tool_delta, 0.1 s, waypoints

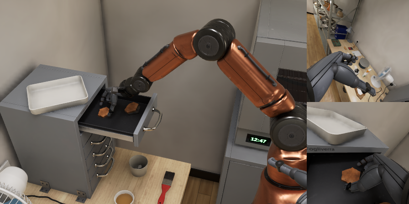R -183 797 945, -44 86 -27, -52 0 85, 41, tips 12 3 105, 12 76 105, 5 37 63, -9 34 55. L 175 447 330, -73 36 58, 52 -26 81, 81, tips 13 10 103, 18 -89 104, 3 -89 105, -11 -90 102. Camera 817, 0 63 78, 100 1 0

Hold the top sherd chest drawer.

R500499506500500499501t500500500i500500500m500500500r500500499 L500500500
